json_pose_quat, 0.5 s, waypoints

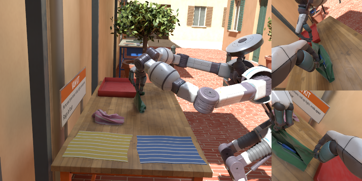R 895 -75 988, 4 0 -100, 97 26 4, 0, tips 21 51 152, 30 68 154, 6 61 152. L 859 131 987, 2 -3 -100, -18 98 -3, 0, tips 21 -53 151, 30 -71 154, 6 -67 153. Base. Camera 881 1900 1459, 0 -97 -26, -100 -2 4
{"right": {"position": [0.895, -0.075, 0.988], "rotation": [0.015, 0.609, 0.793, 0.015], "gripper": 0.000, "thumb": [0.021, 0.051, 0.152], "index": [0.030, 0.068, 0.154], "middle": [0.006, 0.061, 0.152]}, "left": {"position": [0.859, 0.131, 0.987], "rotation": [0.006, -0.092, 0.996, -0.014], "gripper": 0.000, "thumb": [0.021, -0.053, 0.151], "index": [0.030, -0.071, 0.154], "middle": [0.006, -0.067, 0.153]}, "base": [0.000, 0.000, 0.000]}

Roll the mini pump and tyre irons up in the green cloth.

{"right": {"position": [0.894, -0.076, 0.994], "thumb": [0.023, 0.063, 0.147], "index": [0.030, 0.059, 0.151], "middle": [0.006, 0.059, 0.152]}, "left": {"position": [0.857, 0.131, 0.989], "rotation": [0.004, -0.093, 0.996, -0.016], "thumb": [0.023, -0.063, 0.147], "index": [0.029, -0.061, 0.151], "middle": [0.006, -0.066, 0.152]}}
